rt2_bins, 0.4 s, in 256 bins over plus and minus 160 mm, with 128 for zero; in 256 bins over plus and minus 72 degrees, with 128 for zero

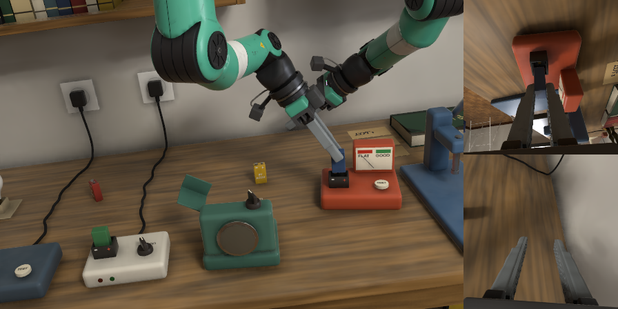R 369 14 94, 40 70 -59, 91 -21 37, 40. L 129 -25 107, -15 -51 -85, 96 -27 0, 16. Base. Camera -668 203 522, 90 -3 -44, -9 -99 -12

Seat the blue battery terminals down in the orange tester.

0 128 128 128 128 128 128 128 128 128 120 128 128 128 255 128 128 128
